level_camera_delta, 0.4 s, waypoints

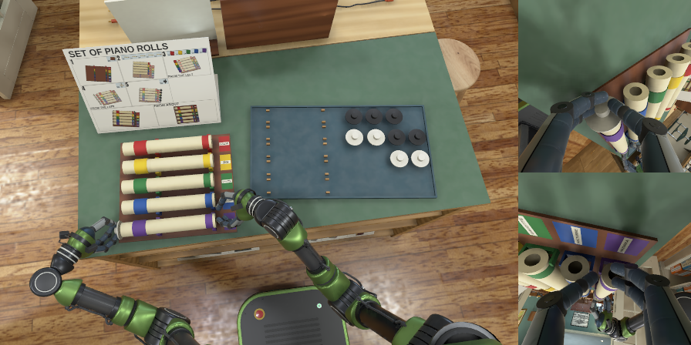R -120 1142 226, -67 74 -6, 30 19 -93, 17, tips 0 -18 145, 12 17 147, -12 17 147. L -450 1152 178, 39 80 46, 24 -57 79, 7, tips 0 13 146, 12 -4 145, -12 -19 147. Base. Camera 1194, 0 95 30, 100 0 0

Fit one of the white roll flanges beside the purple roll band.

R500500500501501500499t500500500i500500500m500500500 L508501501500500499493t500496498i500500500m500508498 B500500500
